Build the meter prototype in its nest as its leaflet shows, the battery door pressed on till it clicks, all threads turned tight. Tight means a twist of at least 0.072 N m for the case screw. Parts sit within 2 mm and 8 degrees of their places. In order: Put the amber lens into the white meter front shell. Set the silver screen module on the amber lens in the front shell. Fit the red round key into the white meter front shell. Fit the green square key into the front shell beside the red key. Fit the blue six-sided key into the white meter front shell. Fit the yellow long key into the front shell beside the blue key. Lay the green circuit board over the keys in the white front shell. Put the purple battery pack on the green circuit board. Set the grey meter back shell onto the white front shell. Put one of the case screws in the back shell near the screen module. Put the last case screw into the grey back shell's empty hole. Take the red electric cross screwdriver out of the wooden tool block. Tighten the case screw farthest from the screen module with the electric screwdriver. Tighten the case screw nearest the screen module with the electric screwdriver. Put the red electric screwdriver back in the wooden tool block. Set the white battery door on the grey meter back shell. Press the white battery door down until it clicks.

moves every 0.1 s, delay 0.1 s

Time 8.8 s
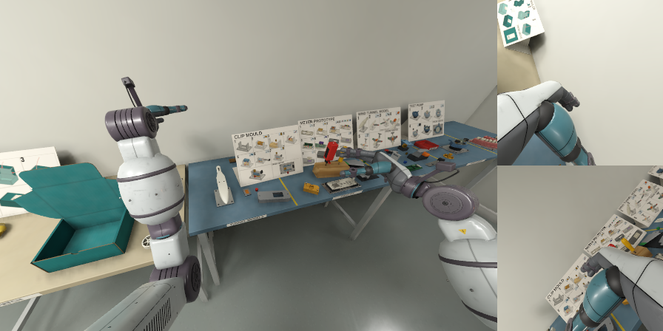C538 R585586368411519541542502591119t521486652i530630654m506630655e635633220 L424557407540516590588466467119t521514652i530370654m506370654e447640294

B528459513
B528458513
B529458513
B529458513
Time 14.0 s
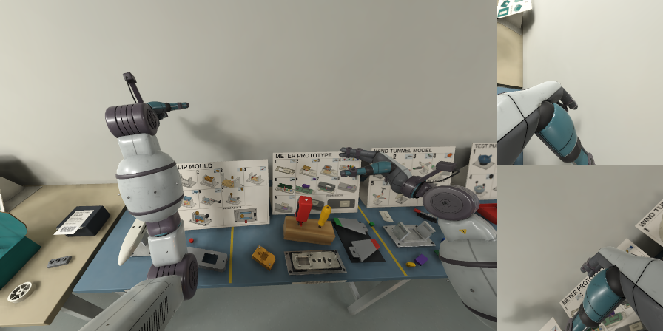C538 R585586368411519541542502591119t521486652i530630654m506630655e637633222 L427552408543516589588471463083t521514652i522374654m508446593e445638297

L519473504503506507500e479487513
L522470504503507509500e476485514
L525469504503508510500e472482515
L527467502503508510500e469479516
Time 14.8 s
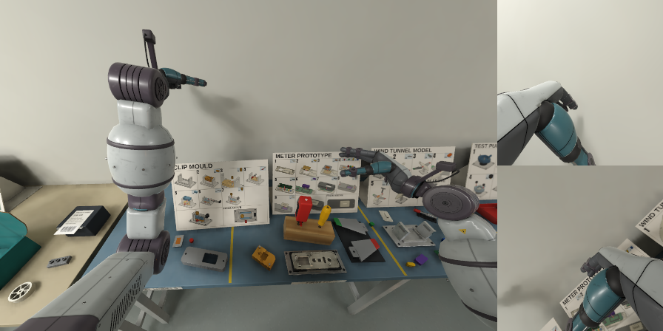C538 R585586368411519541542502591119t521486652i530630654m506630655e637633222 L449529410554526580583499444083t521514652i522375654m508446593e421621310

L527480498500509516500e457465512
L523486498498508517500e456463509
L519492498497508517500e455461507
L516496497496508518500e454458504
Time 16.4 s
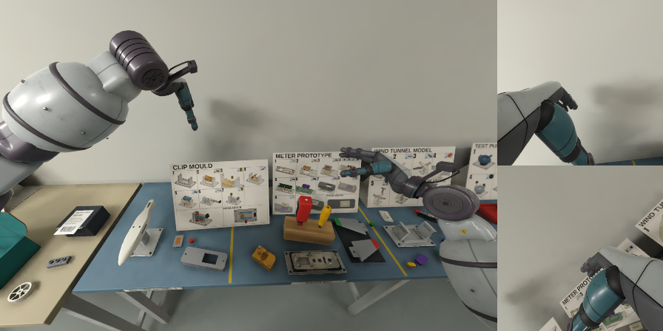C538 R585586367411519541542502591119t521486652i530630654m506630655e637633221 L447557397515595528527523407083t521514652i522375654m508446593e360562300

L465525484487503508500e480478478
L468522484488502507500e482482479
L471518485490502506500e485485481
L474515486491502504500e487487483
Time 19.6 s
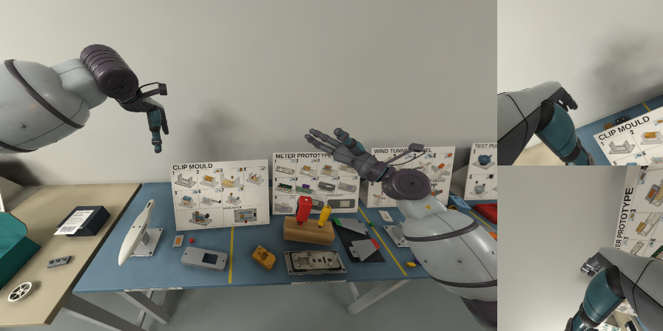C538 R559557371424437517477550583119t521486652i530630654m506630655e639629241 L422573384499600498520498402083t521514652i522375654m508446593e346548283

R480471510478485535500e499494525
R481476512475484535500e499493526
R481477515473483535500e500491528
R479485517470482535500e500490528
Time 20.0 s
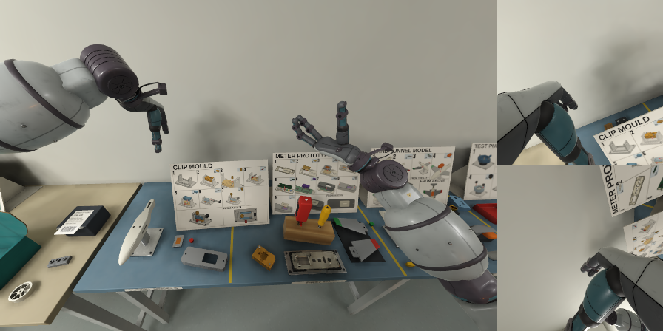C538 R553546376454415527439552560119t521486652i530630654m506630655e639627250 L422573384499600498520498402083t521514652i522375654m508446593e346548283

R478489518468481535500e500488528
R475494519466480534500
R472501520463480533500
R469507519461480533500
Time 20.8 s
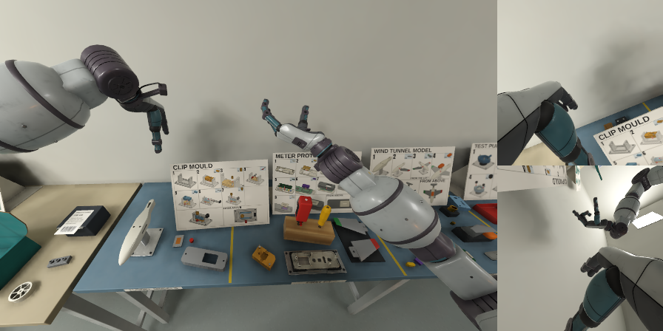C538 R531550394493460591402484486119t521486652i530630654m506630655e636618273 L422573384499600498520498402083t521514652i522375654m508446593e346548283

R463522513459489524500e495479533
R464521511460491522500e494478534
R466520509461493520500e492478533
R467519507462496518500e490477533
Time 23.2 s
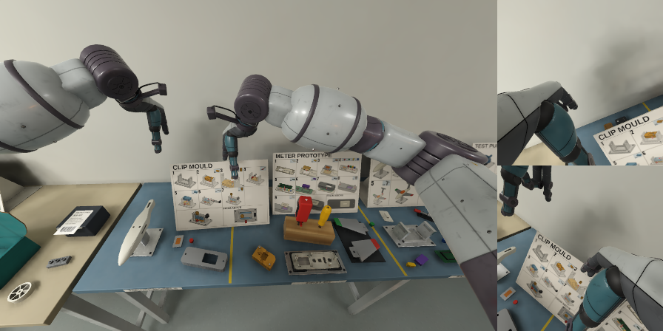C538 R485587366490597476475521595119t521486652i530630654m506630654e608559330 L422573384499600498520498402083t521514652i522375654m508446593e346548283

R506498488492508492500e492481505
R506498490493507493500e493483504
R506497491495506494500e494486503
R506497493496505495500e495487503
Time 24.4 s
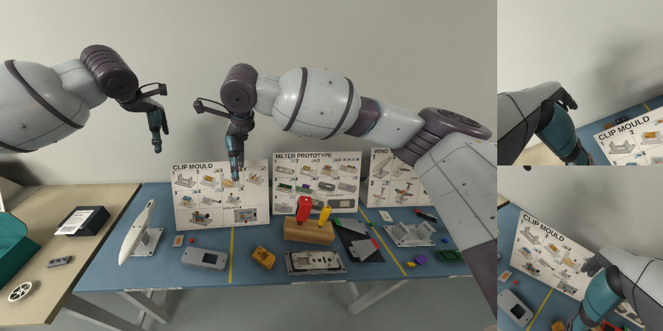C538 R490586358501593462497538593119t521486652i530630654m506630654e603546333 L422573384499600498520498402083t521514652i522375654m508446593e346548283

R494500512499500500500t500501500i500499500m500499500 L492500511501503500500t500499500i499501500
R487500526498499500500t500504501i500496501m500495500 L484500522502505500500t500496501i499505500
R481501538497498500500t500507501i500493501m500492500 L476501533503507500500t500493501i500507500
R477502544497498500500t500509501i500491501m500490500e470497512 L473503538504507500500t500491501i500507499
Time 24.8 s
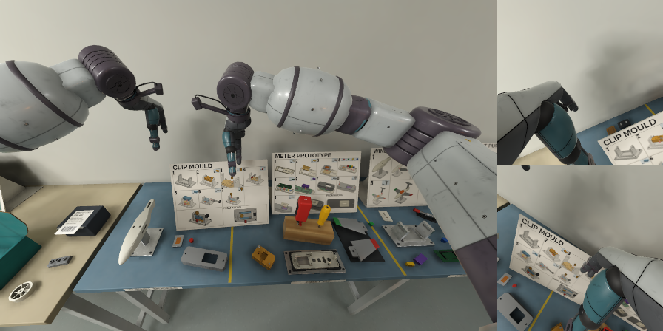C538 R486585367501592460496540592115t522490653i530625655m506626654e596547336 L417573392499600500514500401076t522510653i521382656m508446593e346549283

R477501546498499500500t500511500i500490500m500490500 L473509539504508500500t500489501i500506499
R477500545498499500500t500511500i500490500m500489500 L476516535504507500500t500489500i500507499e500507500
R478502545498498500500t500511500i500490500m500489500 L481528527504506500500t500489500i500508500e499509497
R478507544498498500500t500510500i500490500m500489500 L487538519504504500500t500489500i500510496
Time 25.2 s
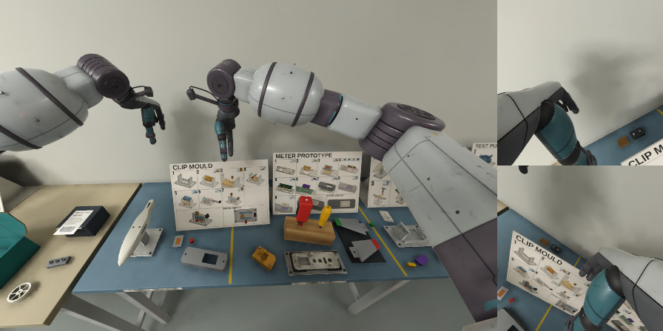C538 R476586385503589455494545589088t522504653i530612655m506612654e582545340 L408579406499600505504505400057t522496653i521391655m508446593e346552283

R479516541499499500500t500511500i500489500m500489500 L490547513502503500500t500491497i501510490
R481524537499499500500t500511500i500490500m500489500 L491547511502502500500t500490491i502510485
R487525527t500510500i500490500m500494500 L493538510502502500500t502490486i503509485
R493522516500500500500t500507500i500496500 L496528507t502491484i502509490
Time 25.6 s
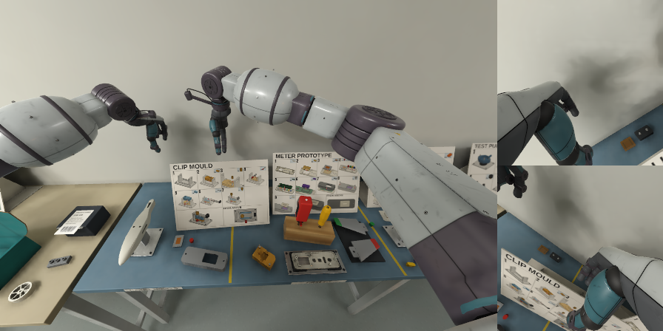C538 R469594399504588452492548587062t522517653i530599655m506599655e568549342 L404597411500600507500507400036t523482645i524406639m508446593e347559282

R498513506501500500500t500498500m500499500 L499514503501501500500t502493488i501504496
R500505501t500499500i500498500m500496500 Lt500495493i500503499
Rt500501500m500499500 Lt500496498
Rt501516498i500489498m500496499 Li500501500
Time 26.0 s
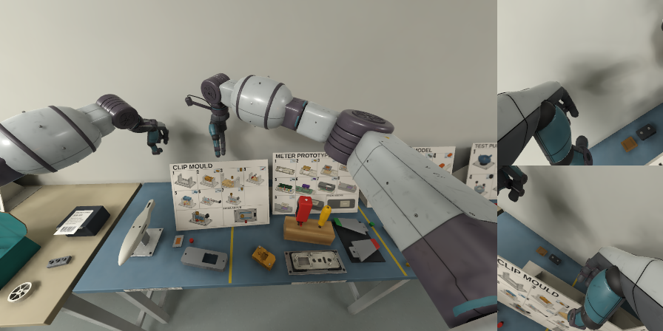C538 R468597401504588453492547588058t522518653i530596655m506597655e566550343 L403600412500600508499508400026t524474633i525411635m508446593e346560282

Rt500501500i500499500m500499500 Lt500498500
Rt499499500i500502500 Lt500500499
R500500501t499494501 L500501501t500499500
R500500501 L500500501
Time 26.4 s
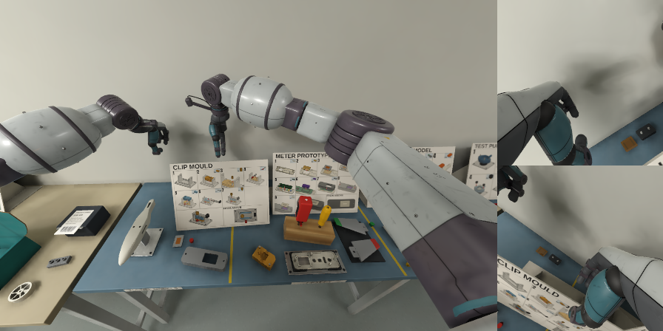C538 R468598401504588453493547588053t521521653i530594655m506596654e566551343 L403601412500600508499508400024t524473633i525412635m508446593e346560282

hold
L500500500
hold
hold
R500507496
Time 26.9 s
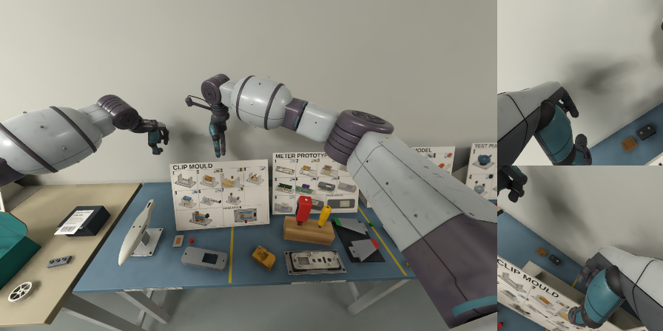C538 R468598401504588453492547588055t521520653i530595655m506596654e566551343 L403601412500600508499508400023t524472634i525412635m508446593e346561282

R501514491e507505499
R501520488e509508499
R501519488
R501519489
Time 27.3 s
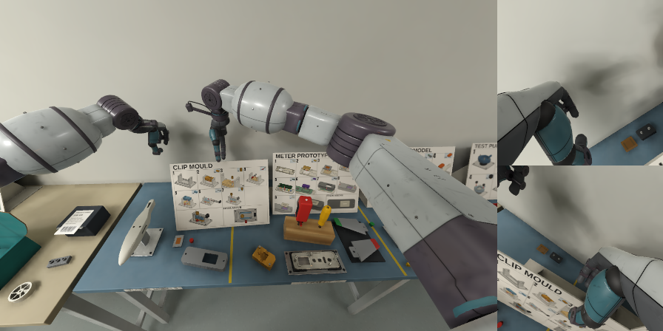C538 R468602399504588453493547588055t521520653i530595655m506596654e568552343 L403601412500600508499508400023t524472634i525412635m508446593e346561282

R501515491
R500509494
hold
hold
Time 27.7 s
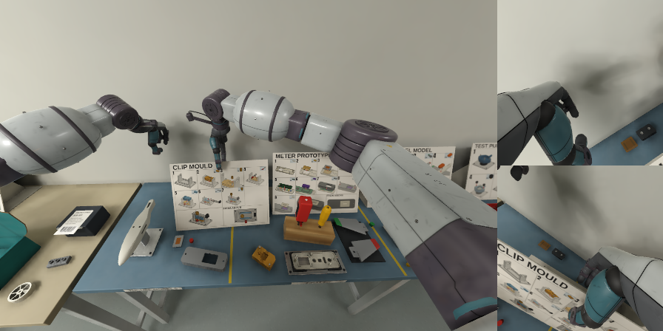C538 R469609395504588453493547588055t521520653i530595655m506596654e570556342 L403601412500600508499508400023t524472634i525412635m508446593e346560282

Rt500503500i500498500m500498500
Rt500507500i500495500m500495500
Rm500495500
Rt500505500i500495500m500495500
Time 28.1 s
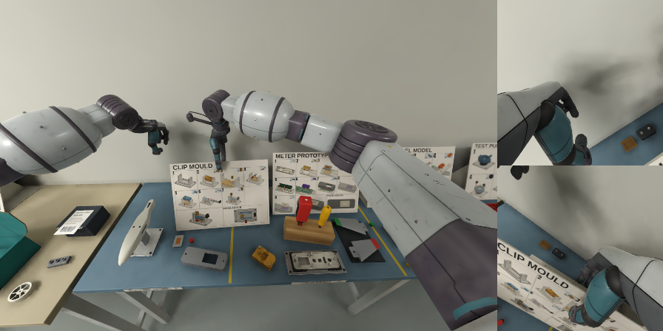C538 R469609395504588453493547588045t521526653i530591655m506592654e570556342 L403601412500600508499508400023t524472634i525412635m508446593e346560282

Rt500504500i500495500m500495500
Rt500504500i500495500m500495500
Rt500504500i500495500m500495500
Rt500505500i500495500m500495500
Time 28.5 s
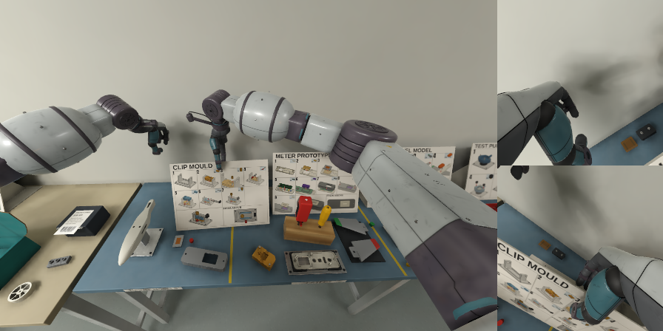C538 R469609395504588453493547588035t522530653i530585655m506586654e570556342 L403601412500600508499508400023t524472634i525412635m508446593e346560282

Rt500505500i500495500m500495500
Rt500505500i500495500m500495500
Rt500505500i500495500m500495500
Rt500505500i500495500m500495500
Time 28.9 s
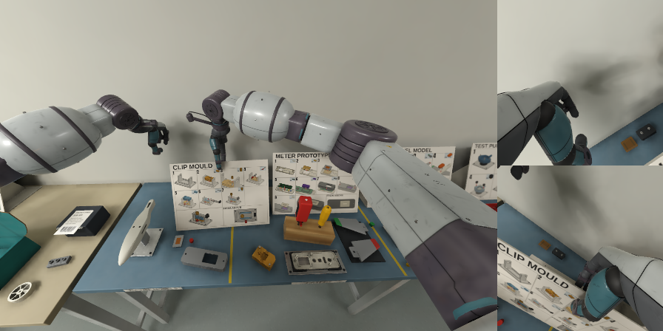C538 R469609395504588453493547588022t522536654i530579655m506579654e570556342 L403601412500600508499508400023t524472634i525412635m508446593e346560282

Rt500505500i500495500m500495500
Rt500505500i500495500m500495500
Rt500505500i500495500m500495500
Rt499505500i500495500m500495500
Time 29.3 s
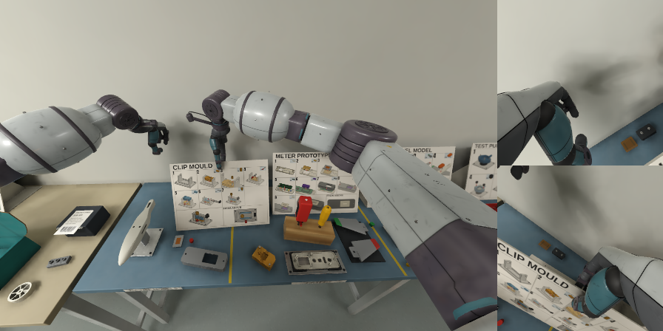C538 R469609395504588453493547588012t522542654i530573655m506574655e570556342 L403601412500600508499508400023t524472634i525412635m508446593e346560282

Rt499505500i500494500m500495500
Rt500505500i500494500m500495500
Rt500506500i500495500m500495500
Rt501505498i500496498m500499499
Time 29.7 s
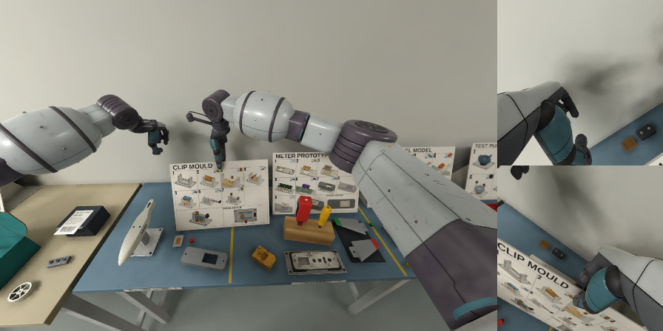C538 R469609395504588453493547588000t521547654i530567655m506568655e570556342 L403601412500600508499508400023t524472634i525412635m508446593e346560282

Rt502516494i500490495m500496497
Rt503526489i499483492m500493495
Rt503528488i499481492m500491496
Ri499481492
hold
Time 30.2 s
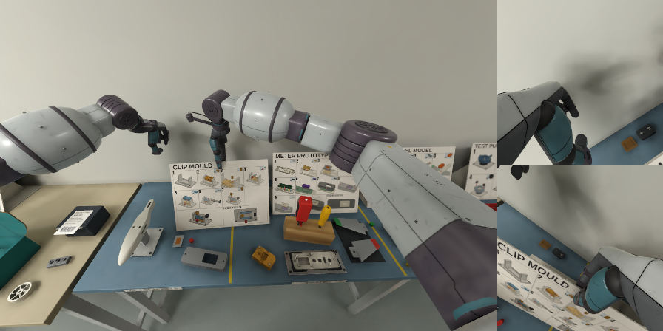C538 R469609395504588453493547588000t521549653i528566654m505567654e571556342 L403601412500600508499508400023t524472634i525412635m508446593e346560282

hold
hold
hold
R501499499
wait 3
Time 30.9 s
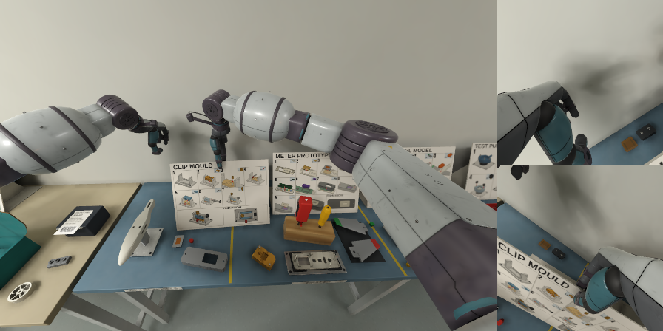C538 R469609394504588453493547588000t521549653i528566654m505567654e571556342 L403601412500600508499508400023t524472634i525412635m508446593e346560282

R501495491
R502490482
R502488476
R502487476
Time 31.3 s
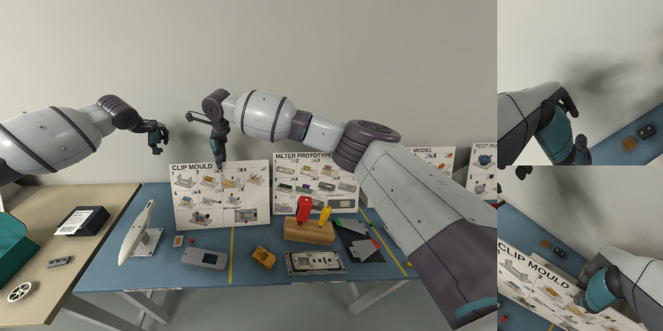C538 R469606390504588453493547588000t521549653i528566654m505567654e574556341 L403601412500600508499508400023t524472634i525412635m508446593e347560282

R502484480e508491499
R502479485e506488499
R501474492e502486500
R500471496e499485501
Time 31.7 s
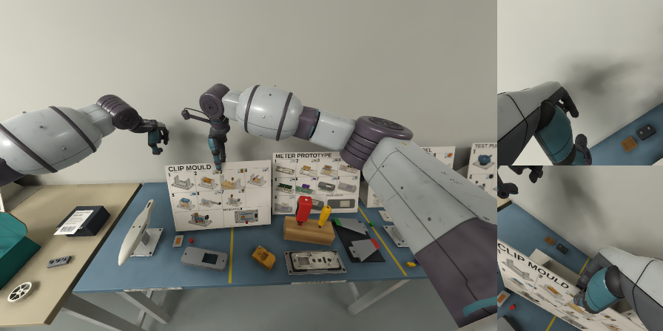C538 R470599382503589454493546588000t521549653i528566654m505567654e577552341 L403601412500600508499508400023t524472634i525412635m508446593e346560282

R500470496e499484501
R502471491499499500500
R506481477499498500500
R510492464499497500500
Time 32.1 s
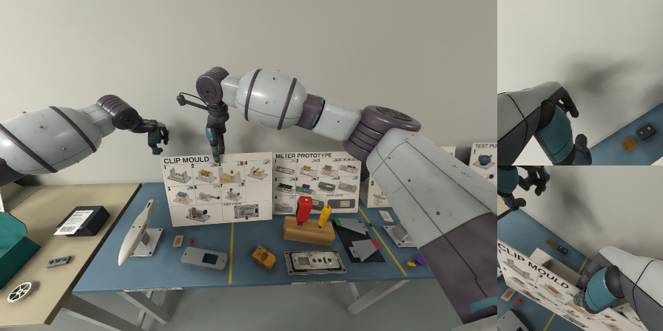C538 R471588379504588453492547588000t521549653i528566654m505567654e579547341 L403601412500600508499508400023t524472634i525412635m508446593e347560282

R511499457499496500500
R511499458499496500500e519501495
R509503464
R507506472499498499500
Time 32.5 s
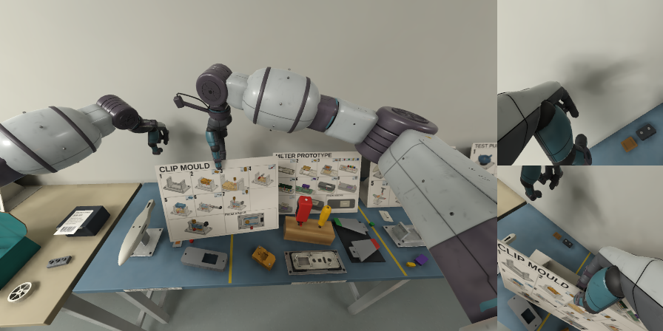C538 R475587363506589454487547588000t521549653i528566654m505567654e587548339 L403601412500600508499508400023t524472634i525412635m508446593e346560282

R504505484
hold
hold
hold
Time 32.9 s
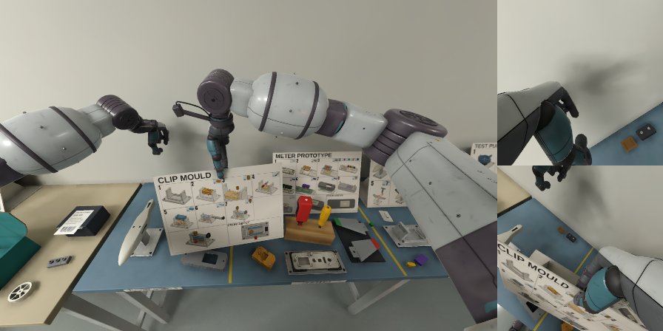C538 R476589357507588454487547587000t521549653i528566654m505567654e588549338 L403601412500600508499508400023t524472634i525412635m508446593e346560282

R500500500 L516501502504499500500e502500504
L529504505507498500500e505504507
Rt502527489 L530522505506498500500e506511507
L518540503504499500500
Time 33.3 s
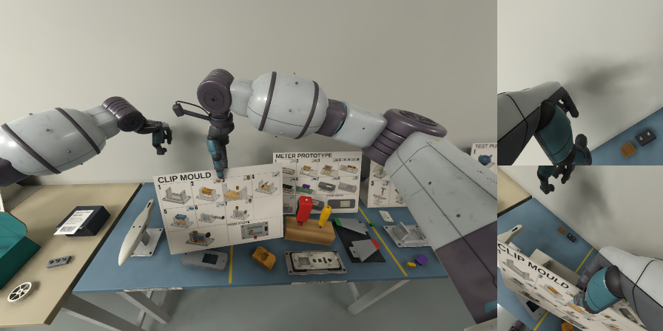C538 R476589357507588453487547587000t521549653i528566654m505567654e588549338 L411602414500599514501514401023t524472634i525412635m508446593e348562284

L508554501
L503556501502500500500
L501555501e504520499
L502556499e505520499
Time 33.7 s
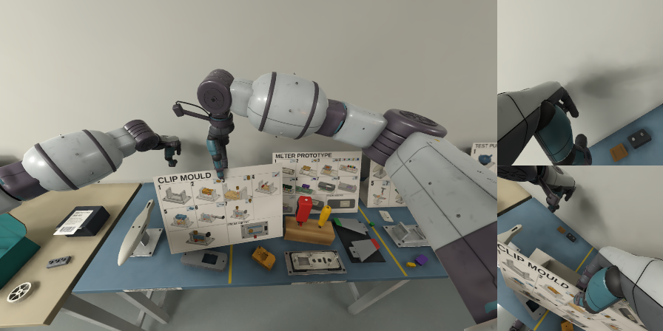C538 R477589357507588453487547587000t520549653i528566654m505567654e588549338 L414623414500599516502516401023t524472634i525412635m508446593e350571284

L504554500e506521500
L504555500501500500500e508523501
L503556500e509524501
L502553500501499500500e509524501
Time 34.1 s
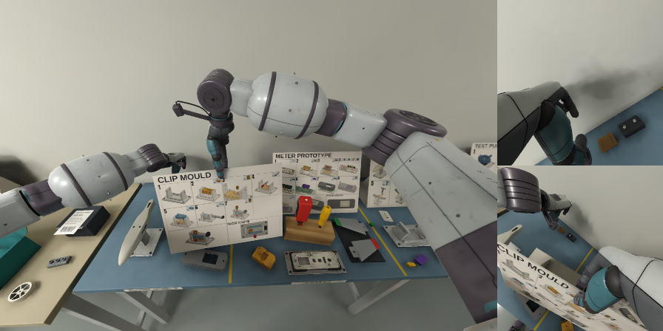C538 R476589357507588453487547587000t520549653i528566654m505567654e588549338 L415646415500599517502517401023t524472634i525412635m508446593e353580285

L502545500e509521501
L502535500501500500500e507517501
L500517501e504508500
L501507499
